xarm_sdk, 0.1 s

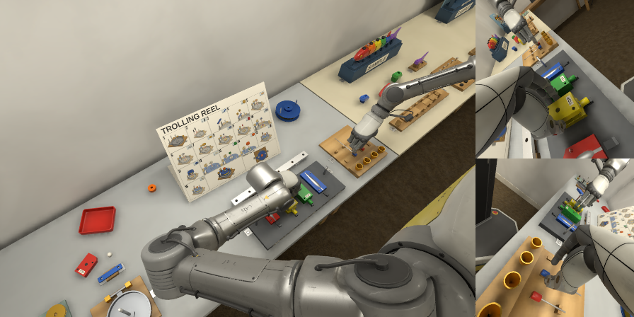R 423 -363 60, 0 0 -100, 0 100 0, 11, tips 15 31 134, 17 70 136, 7 47 80, -11 43 71. L 438 5 57, 0 0 -100, 0 100 0, 35, tips 14 -25 134, 25 -76 135, 7 -75 135, -11 -47 60. Base. Camera 157 421 952, 47 -35 -81, -60 -80 -1
right.set_servo_cartesian([423.5, -363.0, 59.5, 179.8, -0.2, -179.8])
right.set_gripper_position(93)
right.move_thumb(15.3, 30.9, 134.3)
right.move_index(16.6, 70.4, 135.5)
right.move_middle(6.5, 46.7, 80.3)
right.move_ring(-10.6, 43.4, 71.1)
left.set_servo_cartesian([438.1, 5.0, 56.7, 179.7, -0.2, 179.9])
left.set_gripper_position(283)
left.move_thumb(14.4, -24.8, 133.8)
left.move_index(25.3, -75.5, 134.9)
left.move_middle(6.6, -75.5, 135.1)
left.move_ring(-10.7, -46.9, 60.3)
base.move(0.0, 0.0, 0.0)

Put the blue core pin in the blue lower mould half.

right.set_servo_cartesian([423.7, -362.0, 56.3, 180.1, 0.0, -179.8])
right.set_gripper_position(92)
right.move_thumb(15.7, 30.5, 134.4)
right.move_index(16.6, 70.1, 135.7)
right.move_middle(6.5, 46.8, 80.0)
right.move_ring(-10.5, 43.6, 70.8)
left.set_servo_cartesian([437.7, 5.0, 57.1, 179.8, -0.2, 179.9])
left.set_gripper_position(162)
left.move_thumb(14.4, -47.9, 127.8)
left.move_index(24.1, -64.6, 132.1)
left.move_middle(5.8, -62.7, 131.0)
left.move_ring(-10.7, -46.2, 60.4)
base.move(0.0, -0.2, 0.0)
